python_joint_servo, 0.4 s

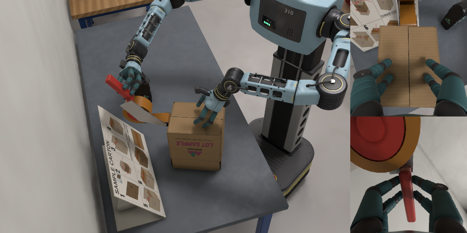R joints 75 57 -92 74 33 24 -1, 702 -251 1163, 79 61 -1, -46 61 64, 15, tips 18 -20 131, 19 12 130, -19 15 130, -19 -16 130. L joints 82 26 -89 93 75 -59 105, 537 -29 1055, 29 -40 -87, -81 -58 0, 67, tips 19 42 131, 19 -42 131, -19 -42 131, -19 43 131. Torso joints 808. Base. Camera 1220 617 2192, -41 -49 -77, -70 71 -7
right.servo_j([1.314, 0.988, -1.605, 1.298, 0.585, 0.427, -0.010])
right.gripper.move(0.015)
right.move_thumb(0.018, -0.020, 0.131)
right.move_index(0.019, 0.012, 0.130)
right.move_middle(-0.019, 0.015, 0.130)
right.move_ring(-0.019, -0.016, 0.130)
left.servo_j([1.435, 0.456, -1.556, 1.629, 1.314, -1.024, 1.834])
left.gripper.move(0.067)
left.move_thumb(0.019, 0.042, 0.131)
left.move_index(0.019, -0.042, 0.131)
left.move_middle(-0.019, -0.042, 0.131)
left.move_ring(-0.019, 0.043, 0.131)
torso.move(0.808)
base.move(0.000, 0.000, 0.000)

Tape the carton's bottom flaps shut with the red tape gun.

right.servo_j([1.368, 1.057, -1.560, 1.466, 0.523, 0.299, -0.093])
right.gripper.move(0.000)
right.move_thumb(0.018, 0.007, 0.119)
right.move_index(0.018, -0.020, 0.109)
right.move_middle(-0.020, -0.021, 0.107)
right.move_ring(-0.020, 0.019, 0.108)
left.servo_j([1.426, 0.455, -1.561, 1.623, 1.309, -1.013, 1.832])
left.move_thumb(0.019, 0.042, 0.130)
left.move_index(0.019, -0.041, 0.131)
left.move_middle(-0.019, -0.046, 0.132)
left.move_ring(-0.019, 0.049, 0.131)
